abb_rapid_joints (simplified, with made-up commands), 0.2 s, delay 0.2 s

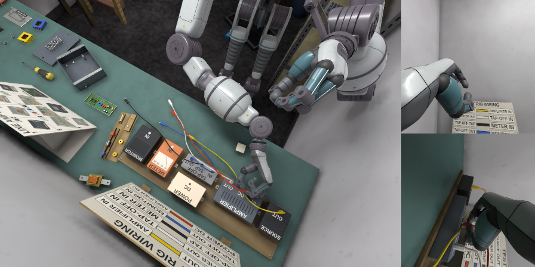R joints 58 10 -70 82 -26 -52 5, 818 145 884, 83 -39 -39, 45 89 8, 0, tips 22 44 133, 27 70 136, 9 56 79. L joints 50 29 -23 134 10 -64 62, 688 70 1311, 68 -51 -52, -69 -21 -70, 5, tips 24 -40 133, 27 -77 135, 8 -54 93. Torso joints 529. Base. Camera 908 -16 1650, -32 -9 -94, -33 94 3
T_ROB_R: MoveAbsJ [58.5,9.9,-70.1,82.4,-26.5,-52.2,4.7], v10, fine, tool0;
T_ROB_R: g_MoveTo 0.0;
T_ROB_R: Set_thumb [22.4,44.5,133.0];
T_ROB_R: Set_index [27.1,69.7,135.8];
T_ROB_R: Set_middle [8.6,55.9,78.6];
T_ROB_L: MoveAbsJ [50.0,28.9,-23.2,133.7,10.1,-64.1,61.8], v10, fine, tool0;
T_ROB_L: g_MoveTo 4.8;
T_ROB_L: Set_thumb [24.4,-40.1,133.4];
T_ROB_L: Set_index [26.5,-76.7,135.0];
T_ROB_L: Set_middle [8.4,-54.1,92.8];
Set_torso [528.8];
Set_base [0.0,0.0,0.0];

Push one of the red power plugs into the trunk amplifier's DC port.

T_ROB_R: MoveAbsJ [59.5,10.1,-70.4,82.9,-20.4,-53.6,2.1], v20, fine, tool0;
T_ROB_R: Set_thumb [26.2,56.3,128.0];
T_ROB_R: Set_index [29.5,57.8,128.8];
T_ROB_R: Set_middle [8.7,55.9,78.5];
T_ROB_L: MoveAbsJ [49.9,28.9,-23.2,133.7,10.1,-64.0,61.8], v10, fine, tool0;
T_ROB_L: g_MoveTo 5.2;
T_ROB_L: Set_thumb [24.4,-39.4,133.5];
T_ROB_L: Set_index [26.4,-76.7,134.8];
T_ROB_L: Set_middle [9.2,-54.1,93.1];
